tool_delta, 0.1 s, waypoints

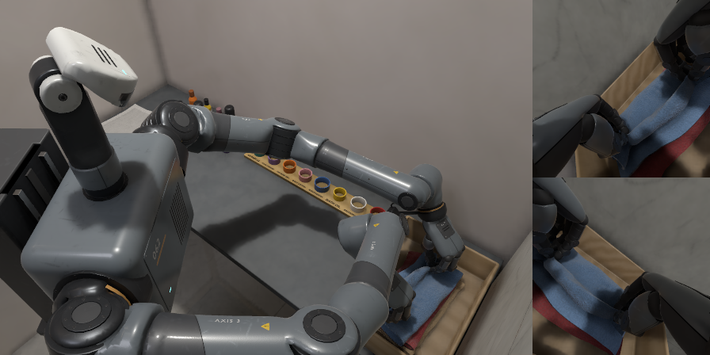R 246 869 416, 0 100 -1, 71 -1 -70, 0, tips 18 42 122, 24 58 125, 6 59 126, -13 50 121. L 374 871 523, 0 100 0, -56 0 83, 0, tips 18 -44 121, 24 -56 125, 6 -55 125, -13 -49 121. Base. Camera 933, -3 72 69, 100 4 0

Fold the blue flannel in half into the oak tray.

R499496510500500500500t504534480i498473487m500485492r500500500 L501503510500500500500t505468480i498525487m500513493r500500500 B500500500
